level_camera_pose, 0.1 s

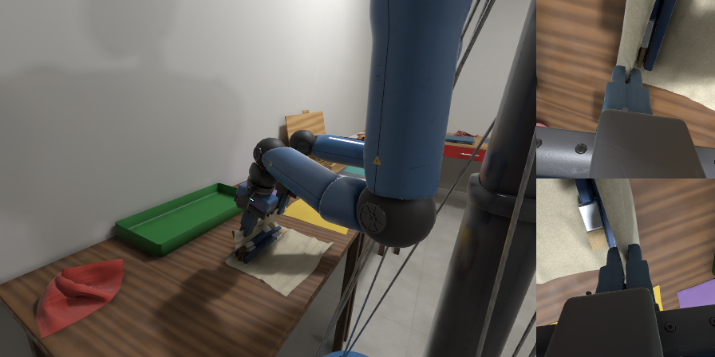R 48 364 793, -24 96 15, -81 -28 52, 7. L -41 365 653, -24 96 15, 81 28 -52, 3. Base. Camera 456, 1 32 95, 100 -4 0
R512591448476596515419472552007 L490591413476596515581528448003 B500500500

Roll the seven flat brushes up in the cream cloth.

R514593447480597513418476552008 L491593412480597512582524447002
